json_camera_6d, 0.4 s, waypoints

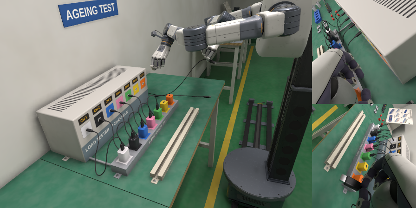R 271 -227 1114, -26 74 62, -47 46 -75, 0, tips 17 37 107, 19 51 109, 7 45 63, -10 44 56, -22 42 51. L 6 -194 1193, -4 84 54, 54 -44 72, 10, tips 17 -29 107, 17 -65 108, 7 -44 74, -10 -40 66, -21 -39 60. Base. Camera 608, -7 -87 -49
{"right": {"position": [0.271, -0.227, 1.114], "rotation": [0.846, 0.483, -0.227, -0.466, 0.462, -0.755], "gripper": 0.000, "thumb": [0.017, 0.037, 0.107], "index": [0.019, 0.051, 0.109], "middle": [0.007, 0.045, 0.063], "ring": [-0.010, 0.044, 0.056], "little": [-0.022, 0.042, 0.051]}, "left": {"position": [0.006, -0.194, 1.193], "rotation": [-0.840, -0.317, 0.440, 0.541, -0.437, 0.718], "gripper": 0.010, "thumb": [0.017, -0.029, 0.107], "index": [0.017, -0.065, 0.108], "middle": [0.007, -0.044, 0.074], "ring": [-0.010, -0.040, 0.066], "little": [-0.021, -0.039, 0.060]}, "base": [0.000, 0.000, 0.000]}

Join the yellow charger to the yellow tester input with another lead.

{"right": {"position": [0.275, -0.215, 1.114], "rotation": [0.842, 0.468, -0.269, -0.489, 0.451, -0.746], "gripper": 0.000, "thumb": [0.018, 0.049, 0.100], "index": [0.021, 0.040, 0.101], "middle": [0.007, 0.045, 0.063], "ring": [-0.010, 0.044, 0.055], "little": [-0.022, 0.042, 0.051]}, "left": {"position": [0.040, -0.078, 1.297], "rotation": [-0.933, -0.223, 0.284, 0.358, -0.473, 0.805], "gripper": 0.010, "thumb": [0.017, -0.029, 0.107], "index": [0.017, -0.065, 0.109], "middle": [0.006, -0.044, 0.074], "ring": [-0.010, -0.040, 0.066], "little": [-0.021, -0.039, 0.060]}, "base": [0.000, 0.000, 0.000]}
